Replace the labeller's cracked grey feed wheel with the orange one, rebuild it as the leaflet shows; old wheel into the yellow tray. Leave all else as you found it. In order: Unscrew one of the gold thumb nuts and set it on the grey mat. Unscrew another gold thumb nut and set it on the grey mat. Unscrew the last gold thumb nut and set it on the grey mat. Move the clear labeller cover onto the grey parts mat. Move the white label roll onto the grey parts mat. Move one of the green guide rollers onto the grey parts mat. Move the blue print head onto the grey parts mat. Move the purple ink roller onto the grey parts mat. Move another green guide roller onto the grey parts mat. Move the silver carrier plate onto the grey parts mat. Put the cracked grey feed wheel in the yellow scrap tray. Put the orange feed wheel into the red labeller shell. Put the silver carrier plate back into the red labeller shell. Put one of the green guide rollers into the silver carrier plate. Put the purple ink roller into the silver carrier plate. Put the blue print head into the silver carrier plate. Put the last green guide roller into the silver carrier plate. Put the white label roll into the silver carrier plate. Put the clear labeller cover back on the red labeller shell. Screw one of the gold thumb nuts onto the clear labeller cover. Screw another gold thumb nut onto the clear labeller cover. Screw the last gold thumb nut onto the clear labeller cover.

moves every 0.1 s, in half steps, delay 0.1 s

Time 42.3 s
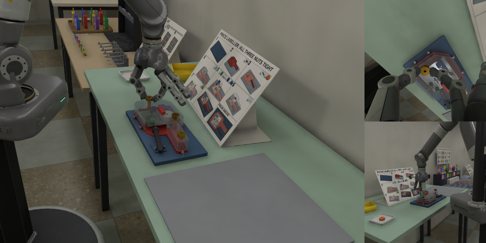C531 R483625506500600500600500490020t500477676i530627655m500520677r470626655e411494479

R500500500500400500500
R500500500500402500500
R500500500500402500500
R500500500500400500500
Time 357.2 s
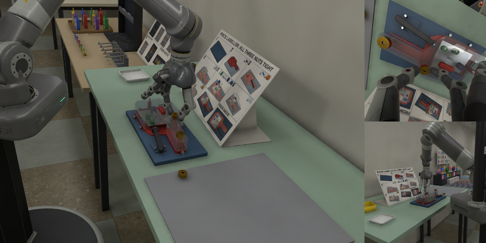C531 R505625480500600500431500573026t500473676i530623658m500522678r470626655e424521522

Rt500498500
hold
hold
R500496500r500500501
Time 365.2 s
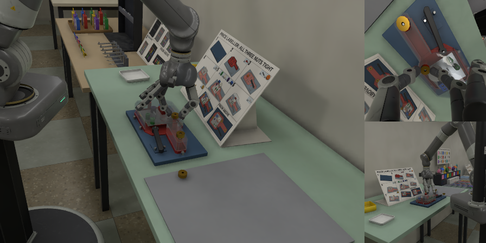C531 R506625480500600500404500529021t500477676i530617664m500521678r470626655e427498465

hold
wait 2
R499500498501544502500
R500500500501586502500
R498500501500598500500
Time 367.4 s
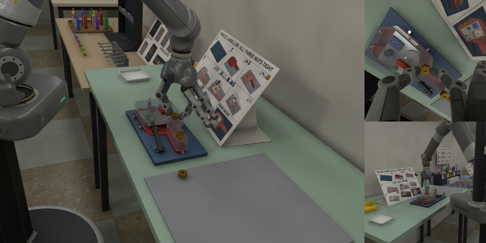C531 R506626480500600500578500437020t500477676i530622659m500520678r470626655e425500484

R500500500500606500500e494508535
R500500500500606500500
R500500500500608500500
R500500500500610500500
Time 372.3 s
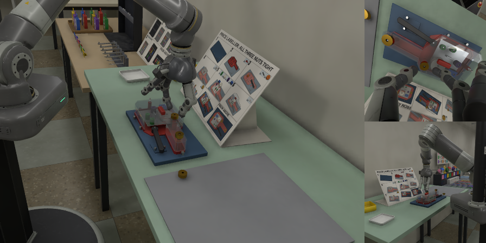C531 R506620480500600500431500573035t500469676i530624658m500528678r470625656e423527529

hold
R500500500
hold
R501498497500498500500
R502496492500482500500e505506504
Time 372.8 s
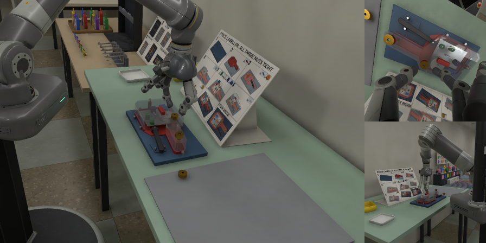C531 R506619480500600500431500572035t500469676i530624657m500528678r470625656e423527528

R502496482500460500500e508498495
R502498475500428500500
R504498469500402500500
R504498466502392499500
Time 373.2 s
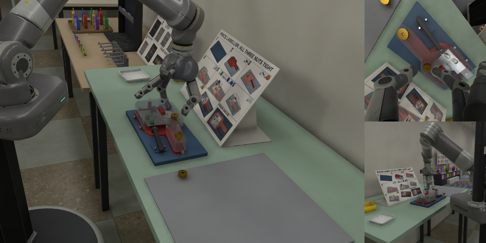C531 R506619475500600500404500527035t500469676i530624657m500528678r470625656e424521521

R505500463502390499500
R507498452499392498500
R508498442499394498500
R509500437500398500500
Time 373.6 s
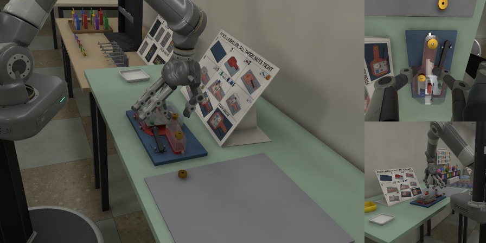C531 R508619464500600500416500446035t500469676i530624657m500528678r470625656e427508503

R509500434500402500500
R508498435500404500500
R507498438501406497500
R507500438501408497500
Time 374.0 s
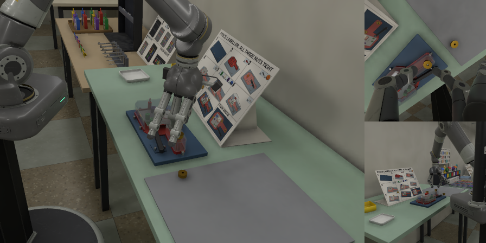C531 R509619450500600500477500403035t500469676i530624657m500528678r470625656e430503486

R509500437500410500500
R508498440500412500500
R509498444500410500500
R505500449499408498500
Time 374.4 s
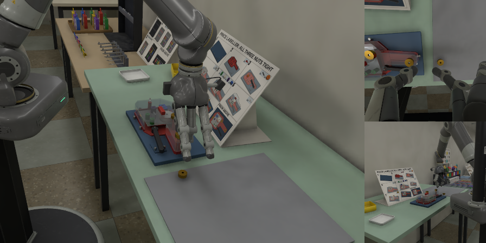C531 R511619436500600500546501411035t500469676i530624657m500528678r470625656e434502474

R505504453499410498500
R505508456500412500500e512504468
R505518463500426500500e516506470
R504536473500458500500e519510474
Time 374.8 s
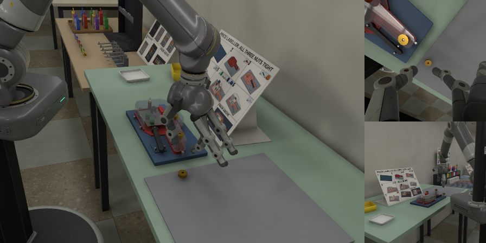C531 R512621427500600500591500458035t500469676i530624657m500528678r470625656e436502466

R501548483500484500500e525514484
R500552493e526516495
R500542500e520514501
R500520500
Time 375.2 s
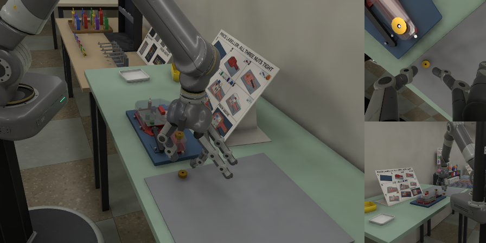C531 R513632425499600500594501465035t500469676i530624657m500528678r470625656e442506464

R500504500
hold
hold
R499518498
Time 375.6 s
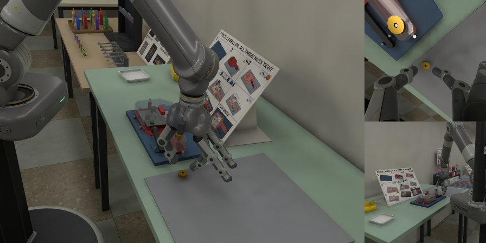C531 R513632425500600500593500464035t500469676i530624657m500528678r470625656e442506464

R499534498
R500536500
R500528500
R498516501
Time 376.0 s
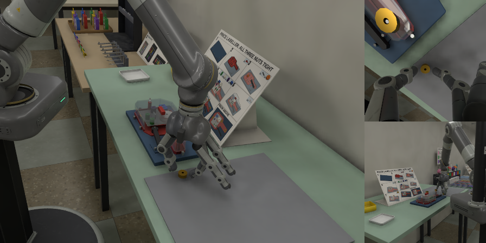C531 R512639425499600500593501464035t500469676i530624657m500528678r470625656e446509463

hold
R500500500m500501500
hold
Rt500504500m500496500
Rt500505500m500495500
Rt500505500
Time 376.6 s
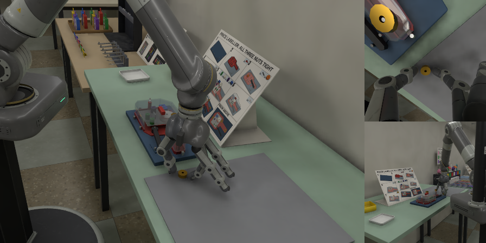C531 R513640425500600500593500464030t500472676i530624657m500525678r470625656e446509463

Rt500505500m500495500
Rt500505500m500495500
Rt500505500
Rt500502499i500499500m500495498r500498502
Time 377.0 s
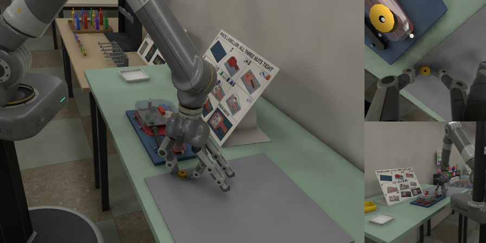C531 R513640424500600500593500464022t500476676i530624657m500522679r470625656e446509463

Rt500505498i500496503m500489496r500494505
R500498500t500508497i500493506m500485494r500493506
R500478500t500509497i500492506r500493506
R500454500t500510497i500492506m500486495r500492506
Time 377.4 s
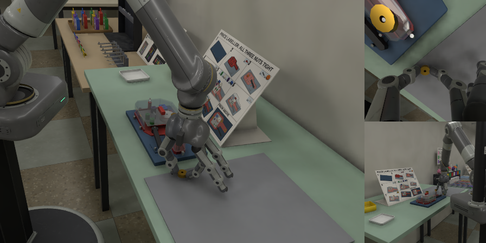C531 R513638425500600500593500464020t500477676i530619662m500520677r470619662e445508463

R500434500i500492506r500492506
R499424503500498500500i500492505r500492506
R496432512500490500500i500492505r500492505
R490448525500478500500i500492505r500492505
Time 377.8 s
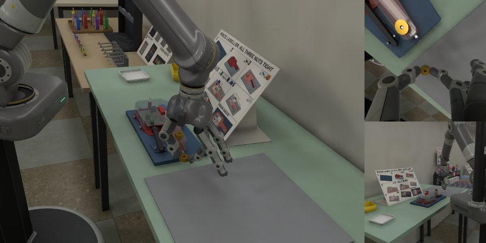C531 R512623426501600500595499468020t500477676i530608669m500520678r470610669e436502463

R484470541500448500500i500492505
R480486556500418500500i500492505r500493504
R472496574499400503500i500491504
R467500588498394501500
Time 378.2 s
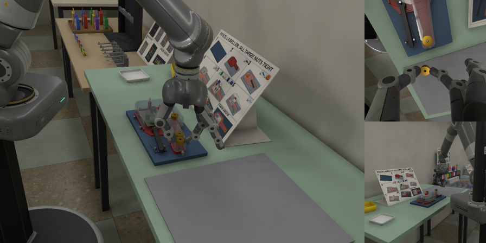C531 R507619438500600500597500524020t500477676i530599674m500520678r470602673e427498463

R465500597500392500500i500496502r500497501
R464498595501392502500
R464500595501392502500i500499501r500497501
R464500598500390500500r500496502
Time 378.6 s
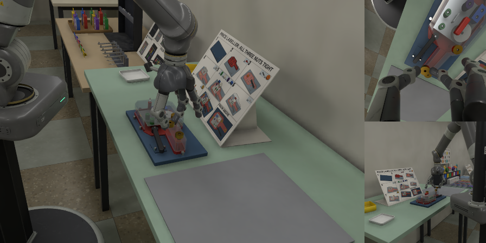C531 R500619460500600500546500589020t500477676i530596676m500520678r470598675e418494464

R464500598500392500500
R464498598501392502500
R465500597501392502500
R465500597500392500500
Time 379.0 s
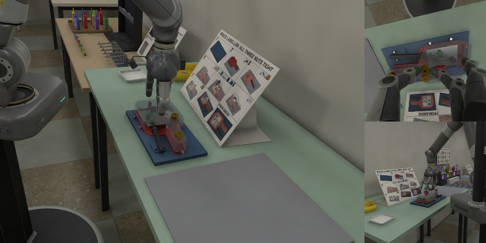C531 R492619482500600500463500593020t500477676i530595676m500520678r470595676e413492466

R465500592500392500500
R468500583501392502500
R474502567501392502500e497500514
R482504553503398501500e500500514
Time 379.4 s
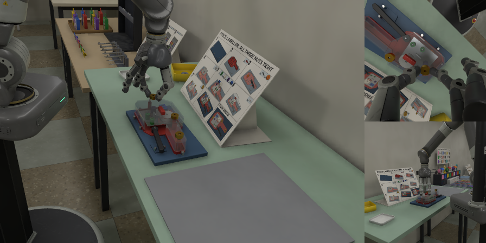C531 R485619500500600499406500534020t500477676i530595676m500520678r470595677e411492468

R486510538503424501500e507502507
R493516522502452499500
R497512509500476500500
R498504504500492500500
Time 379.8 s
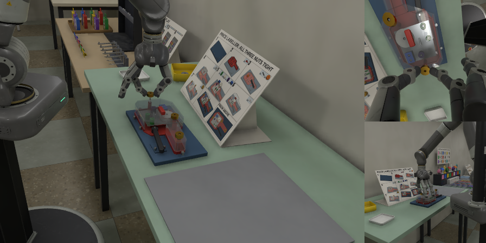C531 R483622506500600500400500492020t500477676i530595676m500520678r470595677e413493470

hold
hold
Ri500507497m500487496r500506497
Rr500507497
Ri500507497r500507497
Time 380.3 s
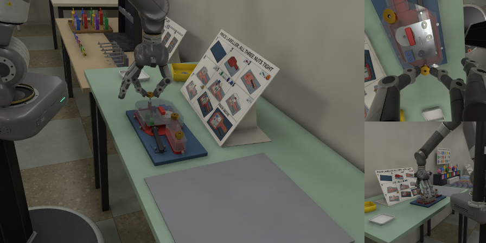C531 R483622506500600500400500492020t500477676i530598675m500520678r470597676e413493470

Ri500507496r500507496
Ri500506496m500486495r500506496
Ri500506496r500506496
Ri500506496r500506496
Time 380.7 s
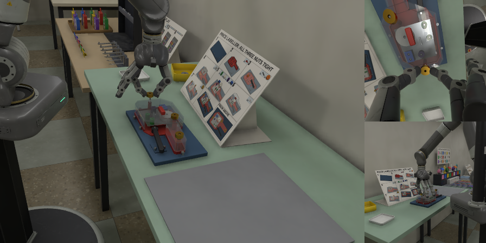C531 R483622506500600500400500492020t500478676i530606671m500521678r470605671e413493470

Ri500506496r500506496
hold
hold
Ri500515488r500515488
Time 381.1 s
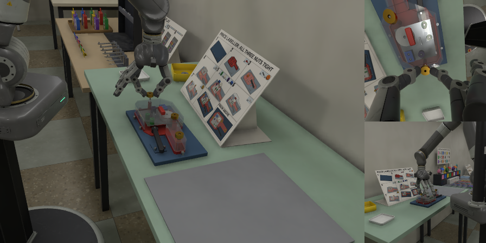C531 R483622506500600500400500492020t500478676i530612667m500521678r470611667e413493470

hold
hold
R502504499
R503510498
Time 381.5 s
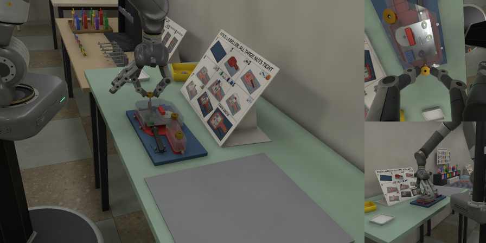C531 R483622506500600500400500492020t500478676i530626656m500521678r470625656e413493470

R502516499
R500518500
R500512500
R500504500
